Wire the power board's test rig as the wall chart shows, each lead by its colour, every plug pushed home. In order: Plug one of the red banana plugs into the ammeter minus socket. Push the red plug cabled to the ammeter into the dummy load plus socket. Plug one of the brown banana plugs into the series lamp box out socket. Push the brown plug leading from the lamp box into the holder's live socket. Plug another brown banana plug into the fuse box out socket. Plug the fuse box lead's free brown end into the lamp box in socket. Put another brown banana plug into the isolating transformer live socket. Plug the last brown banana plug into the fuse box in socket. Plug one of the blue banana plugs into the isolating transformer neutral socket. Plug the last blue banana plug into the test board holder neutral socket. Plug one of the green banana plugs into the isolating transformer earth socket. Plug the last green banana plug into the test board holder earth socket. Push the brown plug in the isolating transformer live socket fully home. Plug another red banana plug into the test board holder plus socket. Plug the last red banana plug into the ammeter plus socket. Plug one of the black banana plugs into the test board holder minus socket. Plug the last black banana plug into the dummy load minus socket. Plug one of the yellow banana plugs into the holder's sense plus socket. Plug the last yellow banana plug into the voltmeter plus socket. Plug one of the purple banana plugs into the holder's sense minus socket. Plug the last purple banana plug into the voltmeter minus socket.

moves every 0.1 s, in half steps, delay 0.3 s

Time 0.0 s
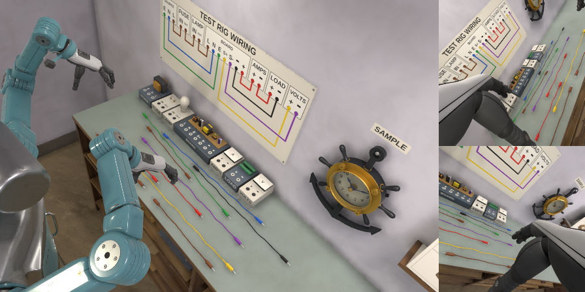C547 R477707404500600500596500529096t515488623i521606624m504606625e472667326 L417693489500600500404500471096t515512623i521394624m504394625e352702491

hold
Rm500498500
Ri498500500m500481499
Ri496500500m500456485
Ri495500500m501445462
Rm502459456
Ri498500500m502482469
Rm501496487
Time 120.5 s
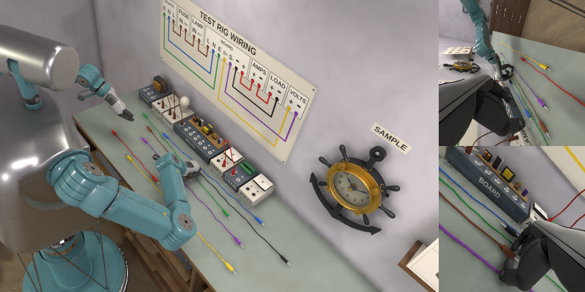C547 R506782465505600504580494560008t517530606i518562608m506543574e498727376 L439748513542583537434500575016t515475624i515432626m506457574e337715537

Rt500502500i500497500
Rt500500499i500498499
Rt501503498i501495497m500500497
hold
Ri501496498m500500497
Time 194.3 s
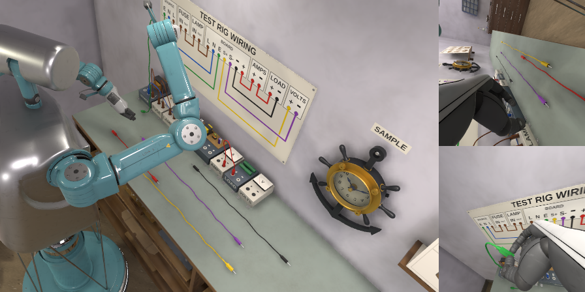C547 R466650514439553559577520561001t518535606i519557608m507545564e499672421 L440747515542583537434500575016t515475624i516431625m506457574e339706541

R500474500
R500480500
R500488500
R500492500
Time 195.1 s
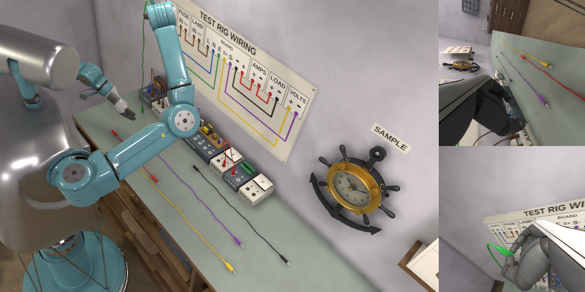C547 R463638517436549559574519565001t518535606i518557608m507545564e494665426 L440747515542583537434500575016t515475624i516431625m506457574e339706541

hold
hold
hold
hold
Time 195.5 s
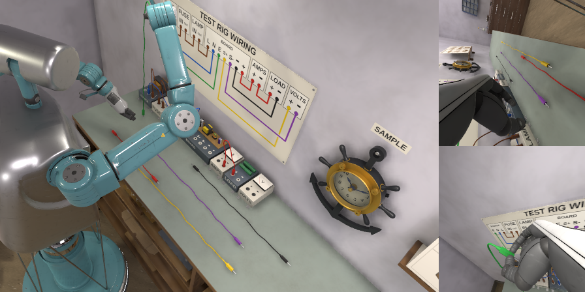C547 R463638517436549559574519565001t518535606i518557608m507545564e494664426 L440747515542583537434500575016t515475624i516431625m506457574e339706541

hold
hold
hold
hold
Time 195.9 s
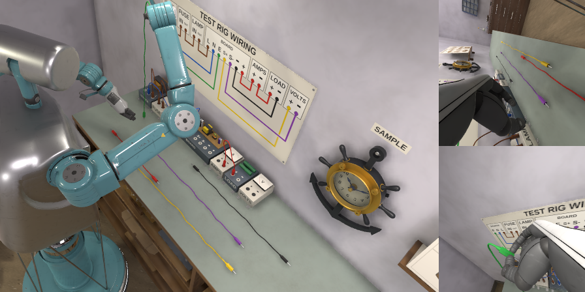C547 R463638517436549559574519565001t518535606i518557608m507545564e494664426 L440747515542583537434500575016t515475624i516431625m506457574e339706541

hold
hold
hold
hold
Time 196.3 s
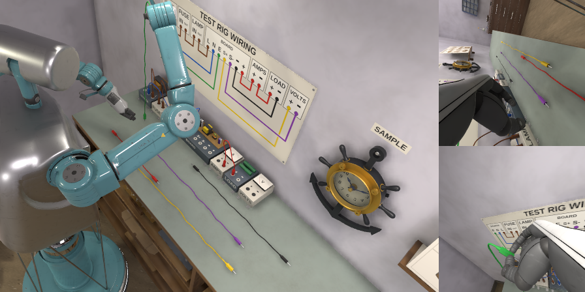C547 R463638517436549559574519565001t518535606i518557608m507545564e494664426 L440747515542583537434500575016t515475624i516431625m506457574e339706541

hold
hold
hold
hold
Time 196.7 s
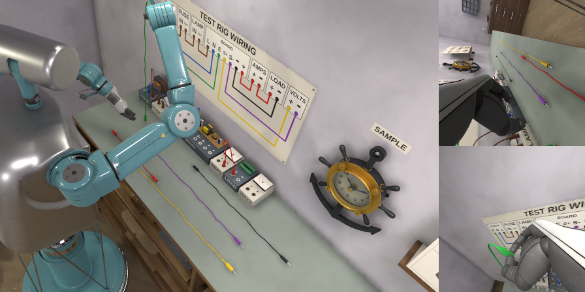C547 R463638517436549559574519565001t518535606i518557608m507545564e494664426 L440747515542583537434500575016t515475624i516431625m506457574e339706541

hold
hold
hold
hold
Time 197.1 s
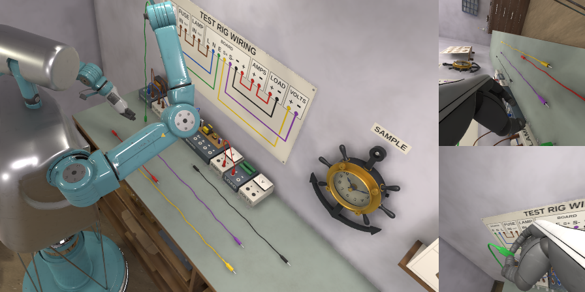C547 R463638517436549559574519565001t518535606i518557608m507545564e494664426 L440747515542583537434500575016t515475624i516431625m506457574e339706541

L503508511502506500500t500498500i499503500
L506516526502512500500t501493499i501506499m500500499
L510528544503522503500t500498500i500501500m500499500
L511536556507528506500t500494499i500505499
L515540565507530506500t501485496i502514496m500500498
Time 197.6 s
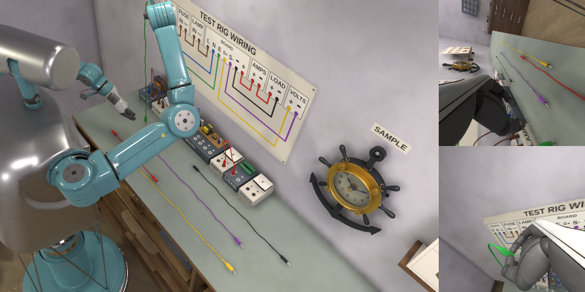C547 R463638517436549559574519565001t518535606i518557608m507545564e494664426 L441748516542583537436499576016t515475624i515431625m506457574e339706541

L517542564507532504500t500498500i500501500m500501500
L520544552505526503500t500506502i499494502m500500501
L523546539503518503500t499510502
L523544524504510501500i499496501
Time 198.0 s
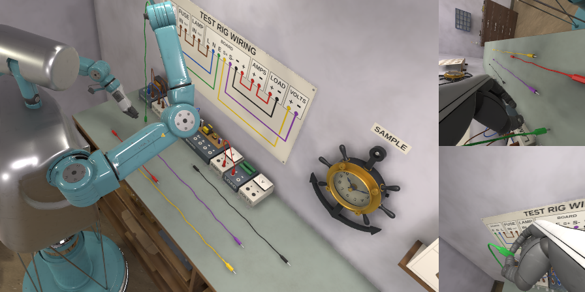C547 R463638517436549559574519565001t518535606i518557608m507545564e494664426 L443755527546583531450494587004t516466623i516439624m506456573e341705542

L523538514
L518530509
L513524507
L509518506
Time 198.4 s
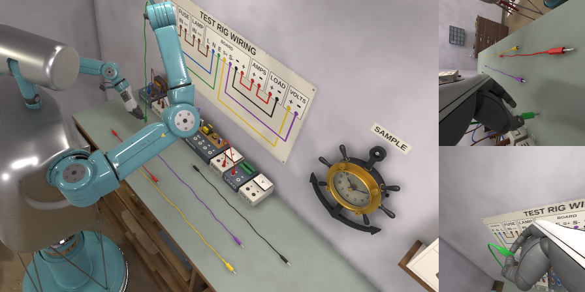C547 R463638517436549559574519565001t518535606i518557608m507545564e494664426 L448765536549583527464491593012t515472624i515434626m507456574e349710541

L507512504
hold
hold
hold
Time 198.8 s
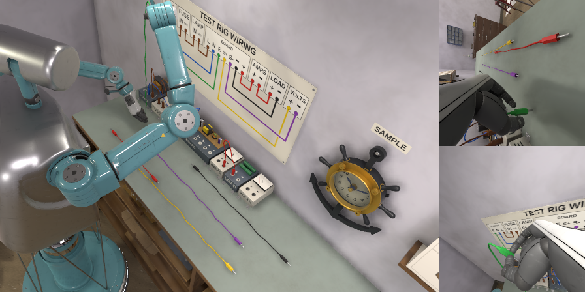C547 R463638517436549559574519565001t518535606i518557608m507545564e494664426 L451770537549583527464491593012t515472624i515434625m507456574e353713540

L502500499502502507500t500496500i500505500
L503500497505502514500
L503500497503502511500t500496500i500506500
Lt500497500i501506500
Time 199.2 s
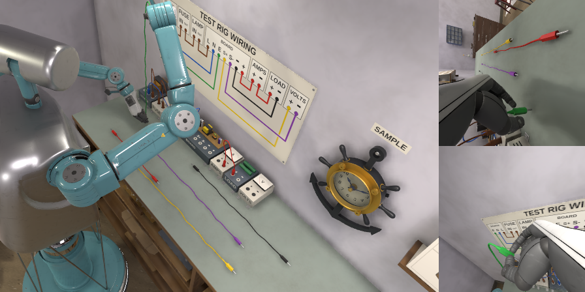C547 R463638517436549559574519565001t518535606i518557608m507545564e494664426 L452771537548583528464490593012t515472624i515434626m507456574e353713540

Lt500497500i501506500
Lt500497500i501506500
Lt500499500i500503500
Lt500497499i501505498m500500499
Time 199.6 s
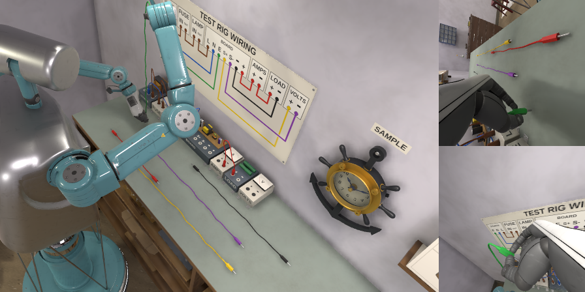C547 R463638517436549559574519565001t518535606i518557608m507545564e494664426 L452771537544585529466486593004t515468624i516442626m507456574e356712541

Lt501491497i502510496m500500497
Lt501487496i502513494
Li502512495m500500497
Li502513495m500500497
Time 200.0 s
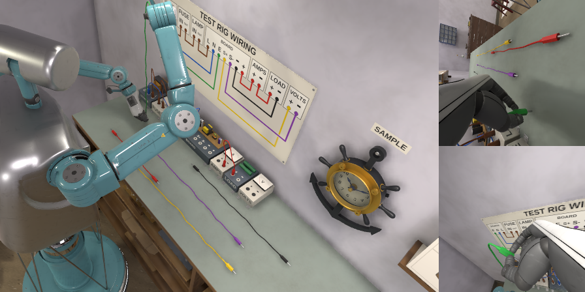C547 R463638517436549559574519565001t518535606i518557608m507545564e494664426 L452771537544585529466486593002t515467624i516445626m507456574e356712541

Lm500500497
R500502500 Lm500500497
R503512497 L499494504500498500500
R508526494500502498500e516518485 L498484508499496498500m500500497
R515548487502506499500e527534476 L495472513499494498500e488482507
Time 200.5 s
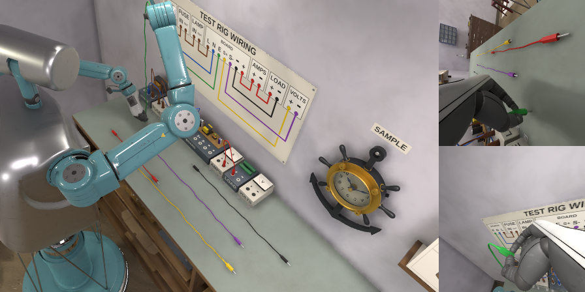C547 R463638517436549559574519565001t518535606i518557608m507545564e494664426 L452771537544585529466486593001t515467624i516446625m507456569e356712541

R520568484503508497500 L491464518499492498500m500500497
R524586479503508497500 L487462530497488495500
R524592477501508496500 L482466541497486495500m500500497
R526596478501508496500 L479472551497486495500
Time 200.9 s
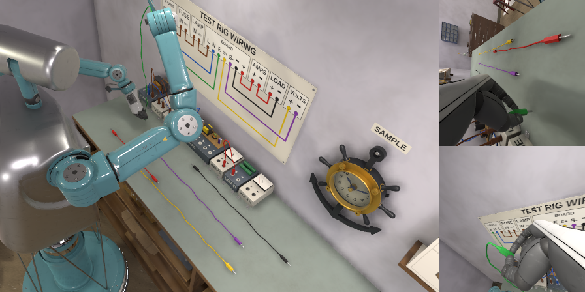C547 R465644516437549560575518563001t518535606i518557608m507545564e497669424 L451768539544585529463487592001t515467624i516446625m507456566e355711542

R526596478501508496500 L476478556497486495500
R526596478503510495500 L473482559495486495500
R526596478503510495500e515562448 L473482561495486495500
R523596481501508496500 L475482562497486495500
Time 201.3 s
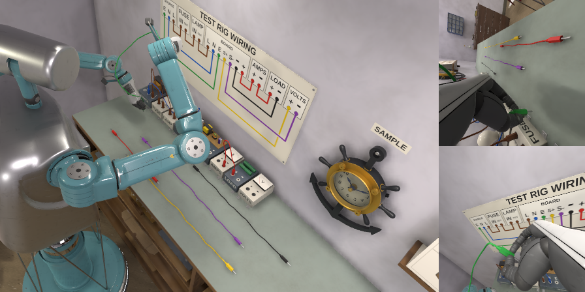C547 R470663511443550565580514559001t518535606i518557608m507545564e503683416 L448760547544584532454490588001t515467624i516446625m507456563e349707542

R520596484501508496500 L475480560497484495500
R513596491501510496500 L473482559497484495500
R504598499503510497500 L473482559497486495500
R496598509503508495500e483560484 L482488555497488497500
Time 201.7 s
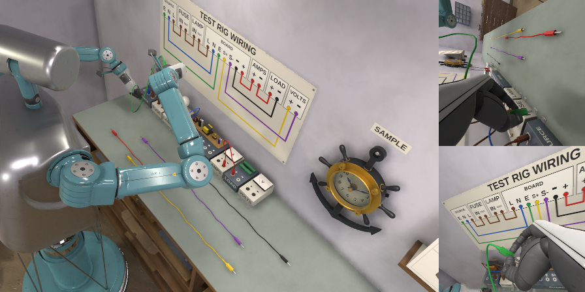C547 R476683507449550570584511553001t518535606i518557608m507545564e506697405 L442756560543584534445495583001t515467624i516446625m507456563e344705542

R492600517501508494500e477558492 L492494550499490498500e507494504
R489600520501510496500t501503499i501496498e471560499 L505500540499494498500
R487600519503510497500e467562498 L513506532500496498500
R487600518503508497500e464560497 L520514526
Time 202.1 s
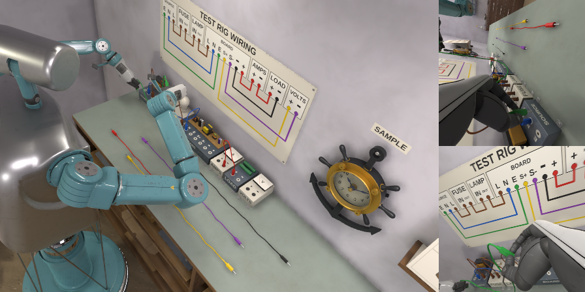C547 R478704507456551574588507548001t518535606i518557608m507545564e504711399 L437753572542583536437499577001t515467624i516446625m507456563e342704542

R487598518503508497500e461558499 L525514523
R490592516503508497500e461552501 L526514521
R490582514501508496500e463546501 L522512520
R493560511501506496500e471532501 L515510514
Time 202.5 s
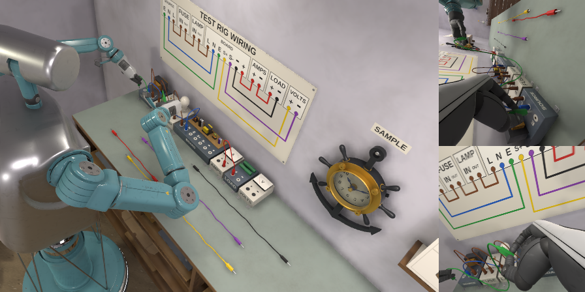C547 R475725511462551577591504542001t518535606i519557608m507545564e497724399 L439754580542583537434500575001t515467624i516446625m507456563e347705543

R494538507500504498500e481520502 L510506509
R497518503e489510502
R500506502e496504501
hold
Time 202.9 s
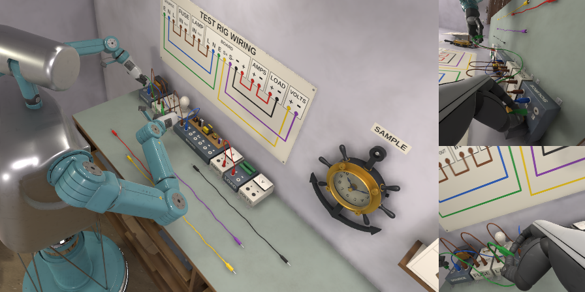C547 R474742514467551580593501537001t518535606i519557608m507545564e490733399 L444757584542583537434500575001t515467624i516446625m507456563e355707543

hold
hold
L500504500496500501500
L500508500493500502500
L502510500495500503500
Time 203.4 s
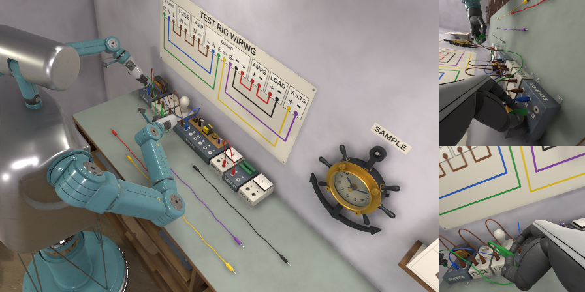C547 R473745514468550580593500537001t518535606i519557608m507545564e488735399 L445757584542583537434500575001t515467624i516446625m507456563e356707543

L502512500497500503500
L500512500498500501500
L500510500
L500508498
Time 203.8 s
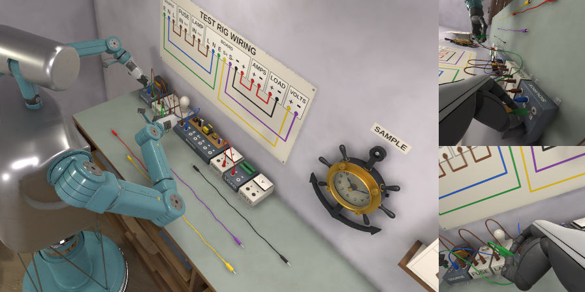C547 R473745514468550580593500537001t518535606i519557608m507545564e488735399 L445759584541585534434501575001t515467624i516446625m507456563e358707543

L500508500
R500500500502500500500
L500504500
hold
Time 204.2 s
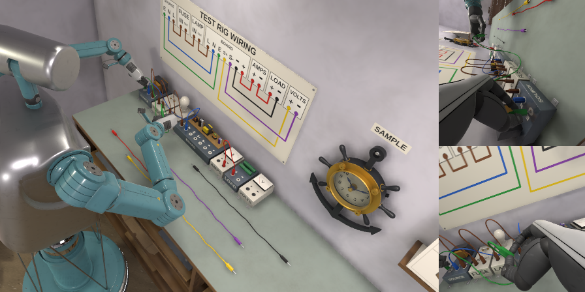C547 R473745514468550580593500537001t518535606i519557608m507545564e488735399 L445761584541585534434502575001t515467624i516446625m507456563e359708543

hold
Lt503485495i503515494m500499500
L500504502498500501500t503479492i504520491
Li504521490
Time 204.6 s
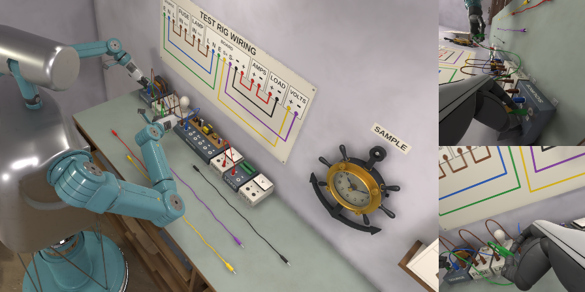C547 R473745514468550581593500537001t518535606i519557608m507545564e488735399 L445761584541585534434502575001t514467624i516446625m507456563e359708543

Lt503479492
L500508500
L498514500
L496520501
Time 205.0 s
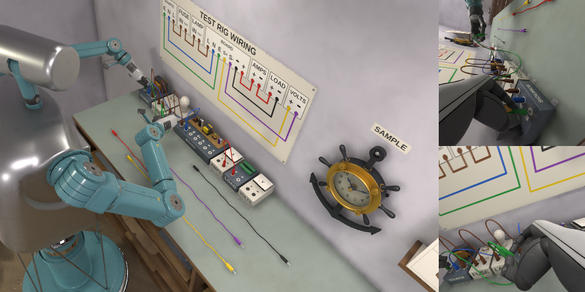C547 R473745514468550581593500537001t518535606i519557608m507545564e488735399 L445761584540585533434502575000t514466624i516446625m507455563e360708543

L493524502
L495524503
L493528502
L494528501
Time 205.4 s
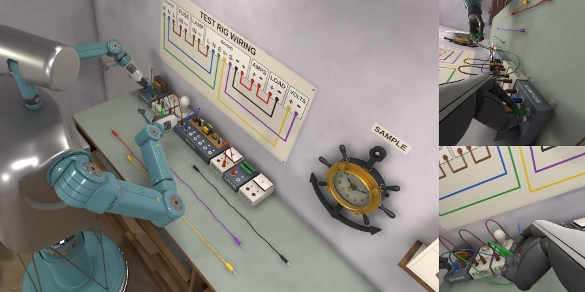C547 R473745514468550581593500537001t518535606i519557608m507545564e488735399 L445763584541585533434503575000t514465623i516445625m507455563e360709542

L494528501t506480493
L494528501t505480493
hold
L496526501
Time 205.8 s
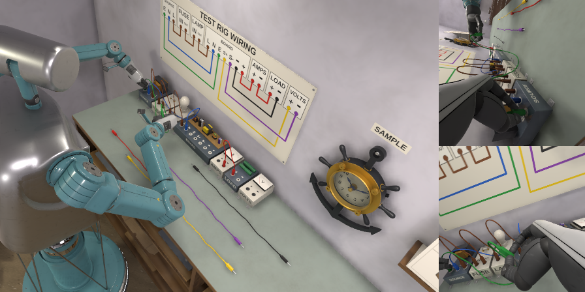C547 R473745514468550581593500537001t518535606i519557608m507545564e488735399 L445764584542585533434503575000t511465623i516445625m507455563e360710542

hold
hold
hold
L497512503
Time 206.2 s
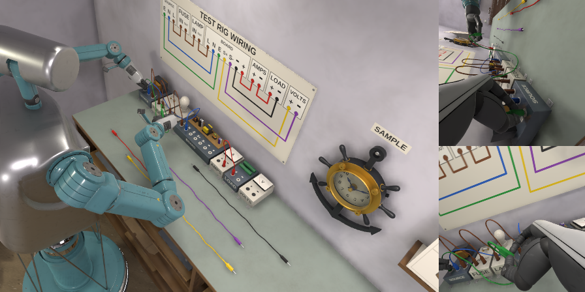C547 R473745514468550581593500537001t518535606i519557608m507545564e488735399 L444764584542585533434503575000t509464623i516445625m507455563e360710542

L497504505
L497510505
L495518505
L492522506
L492524506
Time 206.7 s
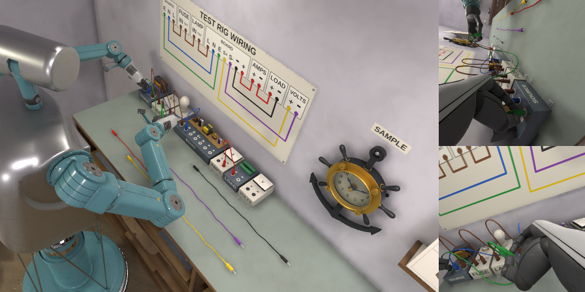C547 R473745514468550581593500537001t518535606i519557608m507545564e488735399 L444764584541585533434503575000t510465623i516445625m507455563e360710542

L492524506
L492524508
hold
L496524507
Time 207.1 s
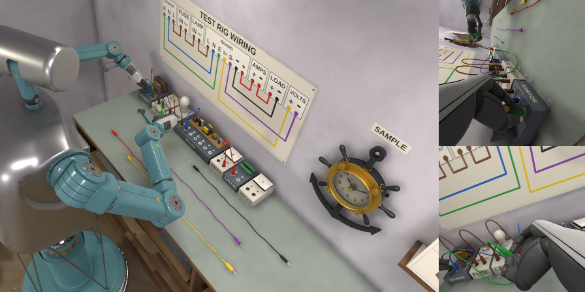C547 R473744514468550581593500537001t518535606i519557608m507545564e488735399 L444765584542585533434503575000t510464623i516445625m507455563e360710542

L497524505
L497524503
L495524503
L496524501
L493524502
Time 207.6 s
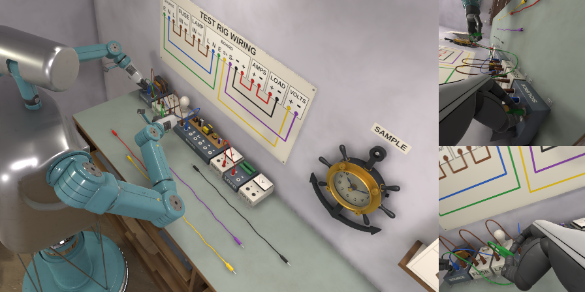C547 R473744514468550581593500537001t518535606i519557608m507545564e488735399 L444765584542585533434503575000t510464623i516444625m507455563e361710542

L491524502
L491524504
L490524506
hold
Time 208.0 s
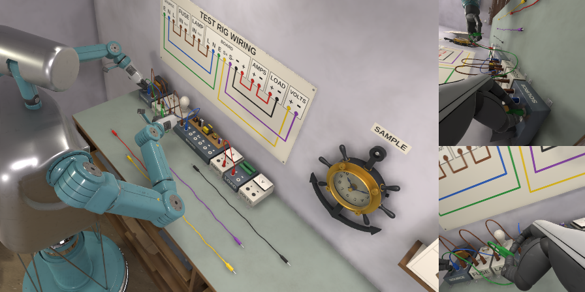C547 R473745514468550581593500537001t518535606i519557608m507545564e488735399 L444765584542585533434503575000t509464623i516445625m507455563e360711542

L494524509
L494520507
L495518505
hold
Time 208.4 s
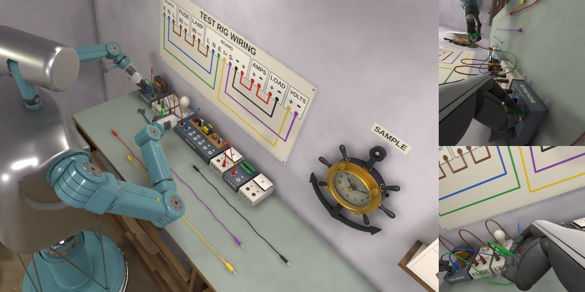C547 R473745514468550581593500537001t518535606i519557608m507545564e488735399 L444766584542585533434503575000t509464623i516444625m507455563e360711542

L495520505
hold
hold
L499506504
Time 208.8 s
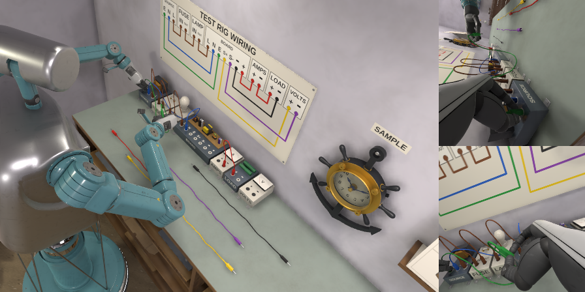C547 R473744514468550581593500537001t518535606i519557608m507545564e488735399 L444766584542585533434503575000t509464623i516444625m507455563e360711542

L501494502
L501494502
hold
hold
L500496502
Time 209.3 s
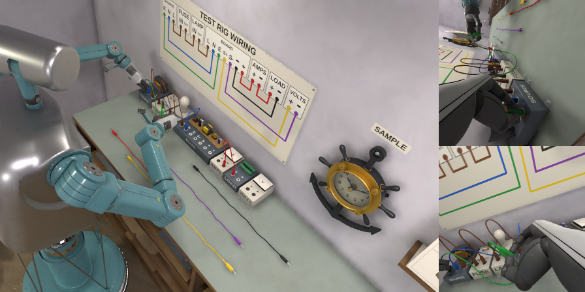C547 R473745515468550581593500537001t518535606i519557608m507545564e488735399 L444765584540586532434502575000t510464623i516445625m507455563e360711542

Lt504485495i503517493
L500498502t501495498i501506498
Lt500501500i500499500
L501500502t500501500i500499500
R502502499 Lt501502500i500498500
R513500491502500500500 Lt500502500i500498500
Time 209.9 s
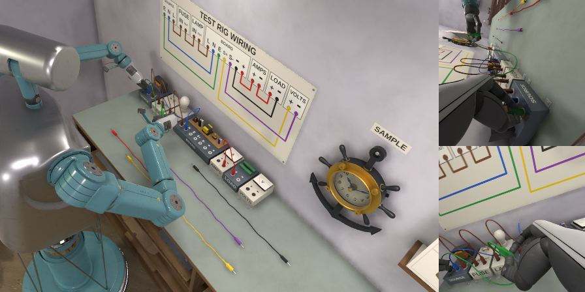C547 R473745514468550581593500537001t518535606i519557608m507545564e488735399 L444765584540586533434502575001t510465623i516444625m507455563e360710542

R528496480506498501500 L498500500t501506500i499493499m500500502
R550492465509496504500e528484445 L497496497t502505500i499491499m500499504
R567490453513494505500e534476428 L494488492t503504501m500501505
R575488446515492508500e532474419 L489472487t503502501i499493501m500502508e469482507
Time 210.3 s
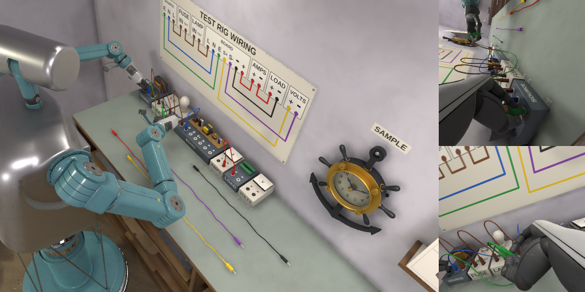C547 R475744513468549581593500537001t518535606i519557608m507545564e489735398 L444765584540585533434502575005t511468623i516441626m507455563e361710542

R575490446515492508500e525474422 L483462484
R573490448515494506500e521472431 L491456471497502497500i500500501m499501505
R565492454513494505500 L505458456495504497500t501500500i500502500
R547494468509496504500 L525462438491504494500i500503500
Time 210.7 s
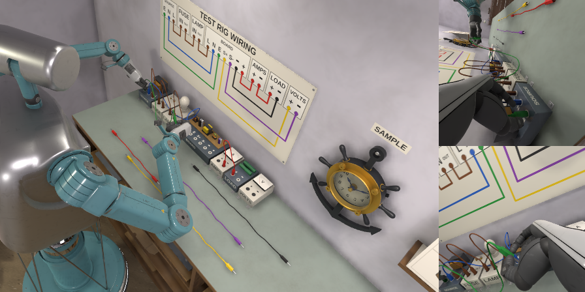C547 R489742503462540584591501541001t518535606i519557608m507545564e495731384 L442761582540585533434502575014t514473624i515432625m507456570e357709542

R527496482 L541466426486506490500
R510500492502500500500 L549470417484508488500
L552470416484508488500e510504500
L552468416486508488500e515504499
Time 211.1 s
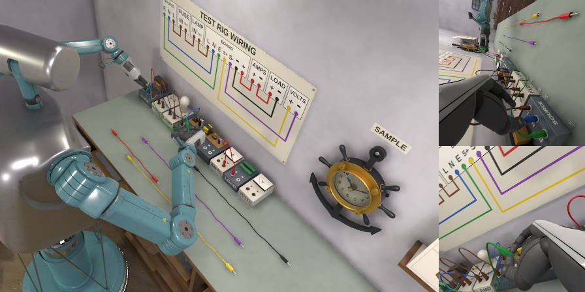C547 R500740495458531585590500544001t518535606i519557608m507545564e498725371 L445752572544585528436508576013t515473624i515433626m506457573e350706543

L552468416486508488500e519506498
L552470416484508488500e523508497
L552470416484508490500
L552468416484508488500
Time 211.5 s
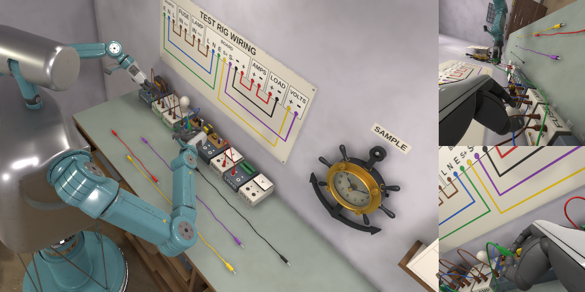C547 R501740494458531585590500544001t518535606i519557608m507545564e498725370 L456745553552584516442521578013t515473624i515433626m506457573e352707543

L552468416486508488500
L552470416486508488500
L552470416484508488500e541512494
L551470418484506488500
